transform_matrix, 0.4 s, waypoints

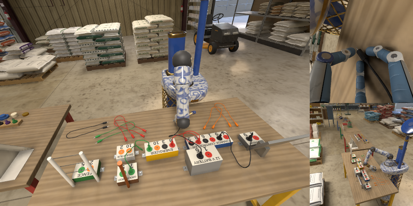R 282 -81 17, -78 21 -59, 58 -15 -80, 26, tips 0 -22 146, 19 8 146, -19 7 145. Base. Camera 1001 -339 714, -80 9 -60, 15 99 -6
matrix: 0.256 0.575 -0.777 0.282 0.967 -0.148 0.209 -0.081 0.005 -0.805 -0.594 0.017; gripper: 0.026; thumb: 0.000 -0.022 0.146; index: 0.019 0.008 0.146; middle: -0.019 0.007 0.145
base: 0.000 0.000 0.000

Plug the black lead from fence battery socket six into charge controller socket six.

matrix: 0.253 0.576 -0.778 0.281 0.967 -0.146 0.207 -0.081 0.006 -0.805 -0.594 0.014; gripper: 0.010; thumb: 0.000 -0.015 0.146; index: 0.012 0.007 0.146; middle: -0.011 0.007 0.147
